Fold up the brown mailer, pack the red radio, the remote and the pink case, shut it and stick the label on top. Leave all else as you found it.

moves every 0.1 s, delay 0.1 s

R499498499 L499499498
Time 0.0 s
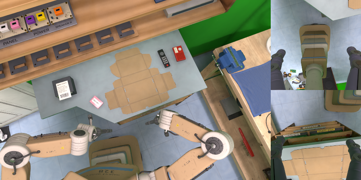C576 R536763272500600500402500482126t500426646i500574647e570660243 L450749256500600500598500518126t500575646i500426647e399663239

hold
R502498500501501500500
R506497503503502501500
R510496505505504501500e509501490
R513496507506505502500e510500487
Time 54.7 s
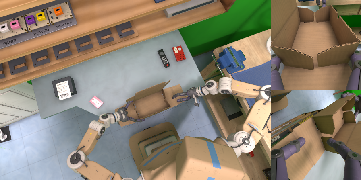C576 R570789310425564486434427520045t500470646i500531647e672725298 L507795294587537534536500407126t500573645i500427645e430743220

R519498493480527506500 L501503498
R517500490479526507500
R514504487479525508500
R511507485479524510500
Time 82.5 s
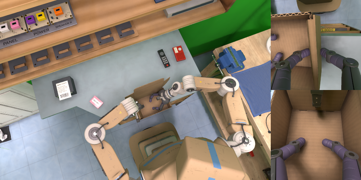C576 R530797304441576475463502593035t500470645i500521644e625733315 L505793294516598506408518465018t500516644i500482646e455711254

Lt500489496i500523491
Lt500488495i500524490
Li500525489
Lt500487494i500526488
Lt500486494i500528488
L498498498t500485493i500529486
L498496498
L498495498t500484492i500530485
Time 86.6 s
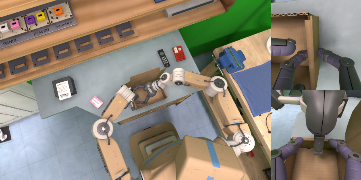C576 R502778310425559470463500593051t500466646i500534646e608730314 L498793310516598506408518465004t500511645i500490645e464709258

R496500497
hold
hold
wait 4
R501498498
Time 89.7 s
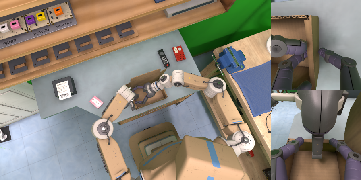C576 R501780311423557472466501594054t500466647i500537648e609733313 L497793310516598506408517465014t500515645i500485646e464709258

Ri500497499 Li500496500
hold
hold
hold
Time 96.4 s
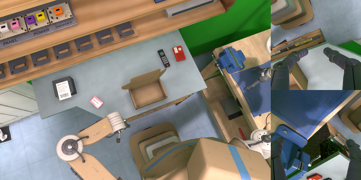C576 R683772339482598510451500413126t500425646i500574647e687689281 L480770265500600500400500497032t500524646i500476646e440676240

B497502503
B487506512
B475512524
B463518535
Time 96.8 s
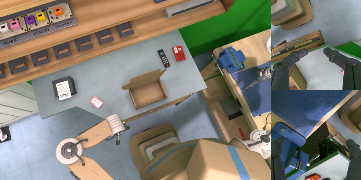C576 R680772339481598509453500412126t500425646i500574647e685689280 L478771260500600499400500495032t500524646i500476646e439676235

B454522542
B448524548
B448524549
B451523546
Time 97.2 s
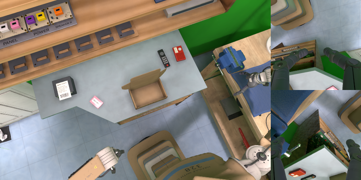C576 R661771329480598508465500406126t500425646i500574647e676688273 L472770224500600500402500482032t500524646i500476646e436676199

B458520539
B468515530
B482509518
B495501508
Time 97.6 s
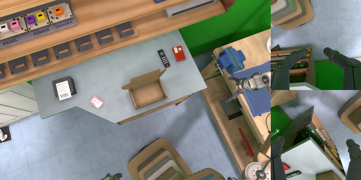C576 R647771321480598505476500403126t500425646i500574647e665689267 L470770196500600500404500472032t500524646i500476646e438676164

B502491512
B506480524
B509469538
B512459550
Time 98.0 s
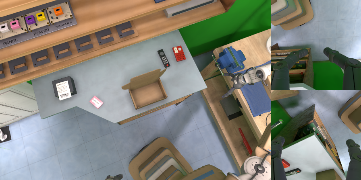C576 R641771331480598504481500402126t500425646i500574647e663689274 L472771196500600500406500466032t500524646i500476646e442676160

B515451560
B517445568
B518443572
B518444570
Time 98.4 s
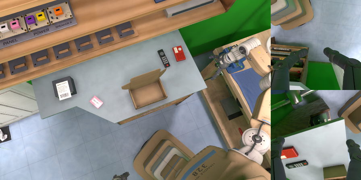C576 R622772362479598500500500400126t500425646i500574647e655689308 L481770197500600500414500449032t500524646i500476646e457676156

B517447566
B515451561
B513459552
B510468541
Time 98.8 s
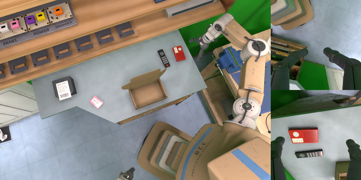C576 R595772390479598496520500402126t500425646i500574647e638689344 L490770201500600500426500433032t500524646i500476646e475676155

B506480525
B502490512
hold
hold
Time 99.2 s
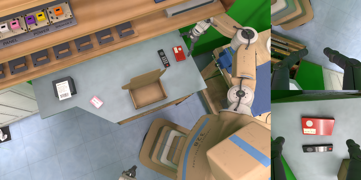C576 R585772398480598494527500404126t500425646i500574647e629688358 L492770202500600500430500428032t500524646i500476646e482676155

hold
hold
hold
hold
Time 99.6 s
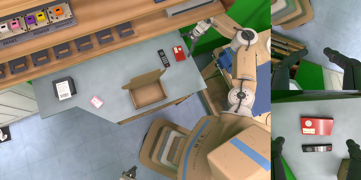C576 R585772397480598494526500404126t500425646i500574647e628689358 L492770202500600500430500428032t500524646i500476646e482676156

hold
R501510496 L501499498
R502522495500501500500
R501516496
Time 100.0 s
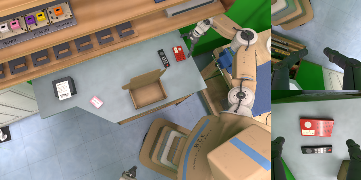C576 R585775397480598494526500403126t500425646i500574647e628689358 L493770202500600500430500428032t500524646i500476646e482676156

hold
hold
R501498498
hold
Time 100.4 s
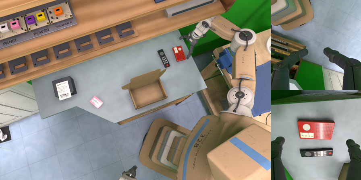C576 R585778396480598494525500403126t500425646i500574647e628690358 L492770202500600500430500428032t500524646i500476646e482676156

hold
hold
R500498497
hold
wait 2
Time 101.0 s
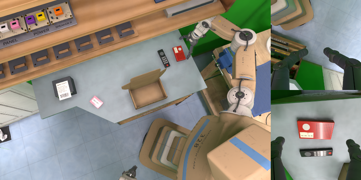C576 R585778396480598494526500403126t500425646i500574647e628690358 L492770202500600500430500428032t500524646i500476646e482676156

R499505498
R497513498
R496520499501500500500
R494524499
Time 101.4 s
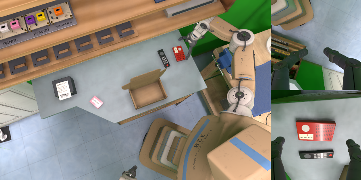C576 R584783396480598495526500403126t500425646i500574647e627692358 L492770202500600500430500428032t500524646i500476646e482676156

R494525498
R495524497t500506500i500494500
R496519497t500512500i500488500
R498512498t500512500
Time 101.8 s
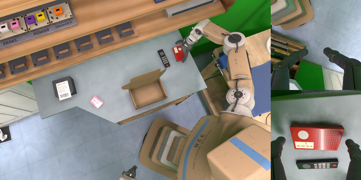C576 R581794396480598495526500403125t500429646i500570647e622698358 L492770202500600500430500428032t500524646i500476646e482676156

R500505498t500510500i500490499
Rt500501501i500500501
R500498499t500502502i500490502
Rt500510503i500479503
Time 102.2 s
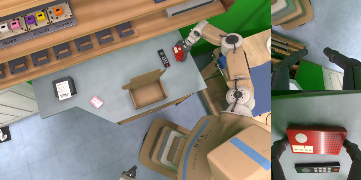C576 R581797396480598495526500403109t500438647i500563647e620700358 L492770202500600500430500428032t500524646i500476646e482676156

Rt500515502i500472502
hold
Rt500517500i500473500
R500499498i500472500
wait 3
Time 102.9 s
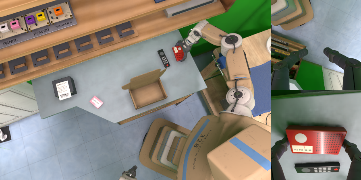C576 R581797396480598495526500403104t500439647i500560647e620700358 L493770202500600500430500428032t500524646i500476646e482676156

R500484497
R499469493501501500500
R499460483500507499500
R496458471499513498500
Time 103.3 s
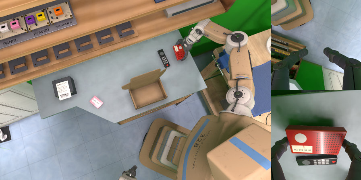C576 R580789394480598496524501403104t500439646i500560647e624696358 L492770202500600500430500428032t500524646i500476646e482676156

R494464459499519498500
R492475450499523498500
R490484445499524498500
R489488445499525498500
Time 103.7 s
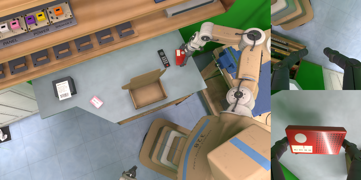C576 R577776376483599501494500400104t500439646i500559647e635686356 L493770202500600500430500428032t500524646i500476646e482676156

R485491446499525498500
R481492448499524499500
R480494456499521500500
R482496466500517500500e467516506
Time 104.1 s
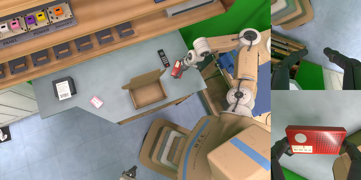C576 R570772353486599507458501409104t500439646i500559647e631688358 L492770202500600500430500428032t500524646i500476646e482676156

R482498470500515500500e463508506
R476498467499517500500e449498505
R467497463500522500500e428487501
R461496463501525500500e418481493
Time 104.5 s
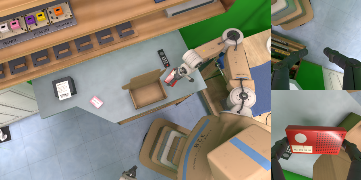C576 R561772340488599510436500423104t500439646i500559647e614692360 L493770202500600500430500428032t500524646i500476646e482676156

R459495465502525501500e421482483
R457495466502525501500e425480473 Le500501501
R455495469501524502500e433477465
R457496473501519502500e445478463
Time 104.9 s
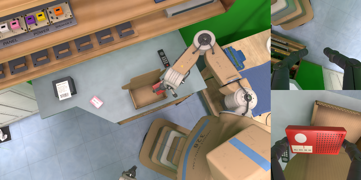C576 R542771325493598517412502452104t500439646i500559647e579684353 L492770202500600500430500428032t500524646i500476646e482676156

R461498476501512502500e457482465
R470503482500505501500e470489472
R481510488e482500482
R489508493e490504490
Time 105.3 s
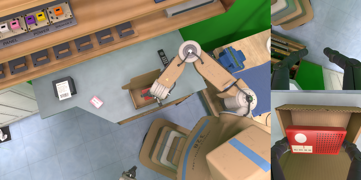C576 R526772316494598520406502466104t500439646i500559647e560676338 L492770202500600500430500428032t500524646i500476646e482676156

R497503498
hold
R502499499500500501500
hold
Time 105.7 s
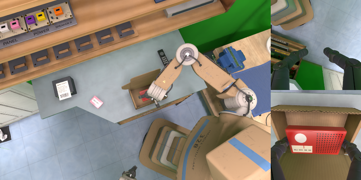C576 R524774315494598519406501466104t500439646i500559647e557677335 L492770202500600500430500428032t500524646i500476646e482676156

hold
R500503502
R498510506
R498519507t500518502i500474501
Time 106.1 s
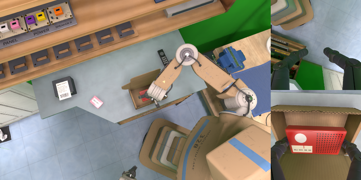C576 R523776316494598519406501466104t500439646i500559647e557678335 L492770202500600500430500428032t500524646i500476646e482676156

R500528504
R501532501
R501532499
R502527499
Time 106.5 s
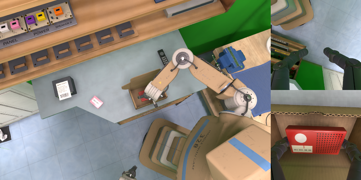C576 R523789318494598520406501466104t500439647i500560647e556686335 L492770202500600500430500428032t500524646i500476646e482677156

R502516500t500517502i500475501e497510495
R501507500t500508501i500488501
Rt500499500i500501500
Rt500498500i500502500
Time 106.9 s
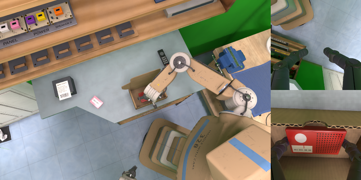C576 R523796318494598520406501466105t500438647i500560647e555692333 L492770202500600500430500428032t500524646i500476646e482676156

R501498499t500496500i500504500
Rt500494500i500505500
Rt500496500
hold
hold
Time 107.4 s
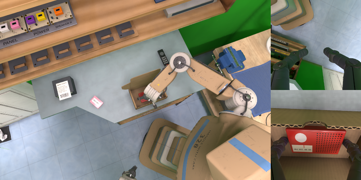C576 R523796318493598520406501466119t500432646i500567647e555692333 L492770202500600500430500428032t500524646i500476646e482676156

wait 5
R502499500
R502499501
hold
hold
